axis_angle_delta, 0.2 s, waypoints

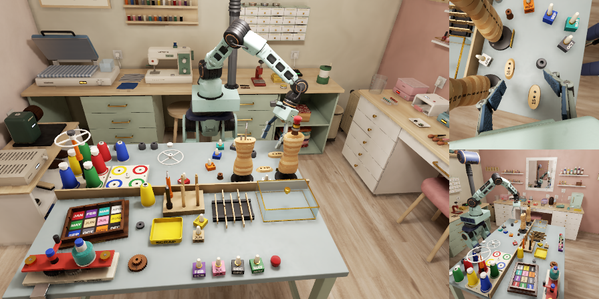R 427 271 978, 18 -38 -91, -91 -42 0, 97. Base. Camera 1508 -73 1683, -82 9 -57, 9 100 3

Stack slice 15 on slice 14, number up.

position: -2.7 3.9 -3.4; rotation: 0.22 0.08 -0.97 16.9
